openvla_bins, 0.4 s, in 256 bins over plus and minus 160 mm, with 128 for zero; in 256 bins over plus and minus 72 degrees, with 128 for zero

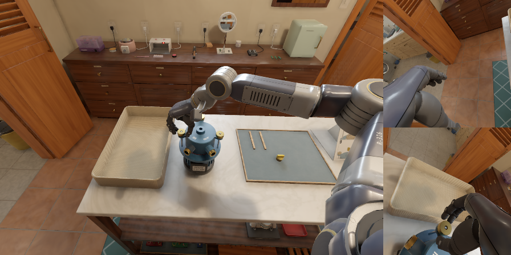R -35 14 607, -1 72 70, -92 -28 28, 31, tips 15 24 124, 24 70 126, 7 70 125, -10 40 66, -22 39 59. L -495 108 360, -1 71 70, 53 60 -60, 96, tips 15 12 123, 21 -106 124, 4 -106 125, -13 -107 122, -28 -104 102. Base. Head -12 45. Camera 642, 1 -71 -70

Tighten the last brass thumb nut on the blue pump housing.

128 128 128 129 78 79 85 128 128 128 128 128 128 128 128 128 128 128 128 128 128 128 128 128 128 128 128 128 255 128 128 128 128 128 128 128 128 128 128 128 128 128 128 128 128 128 128 128 128
